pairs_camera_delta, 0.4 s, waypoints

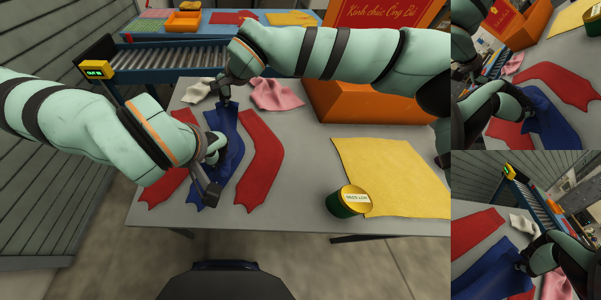R -3 -149 465, 0 57 82, -41 -75 52, 0, tips 14 27 105, 18 39 105, 4 36 104. L -20 29 341, -1 57 82, -51 70 -50, 0, tips 14 -34 104, 18 -46 105, 4 -42 106. Base. Head 0 36. Camera 402, 0 -57 -82

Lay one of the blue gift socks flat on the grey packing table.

R: position x=+19 y=+21 z=+28 rotation rx=+9.6 ry=-3.5 rz=+2.4 thumb thumb_x=+4 thumb_y=+40 thumb_z=-23 index index_x=-5 index_y=-26 index_z=-17 middle middle_x=+1 middle_y=-12 middle_z=-8 | L: position x=+19 y=+22 z=+28 rotation rx=-12.4 ry=-5.9 rz=+4.2 thumb thumb_x=+5 thumb_y=-38 thumb_z=-26 index index_x=-3 index_y=+25 index_z=-15 middle middle_x=+1 middle_y=+15 middle_z=-10 | base forward=+0 left=+0 turn_left=+0.0
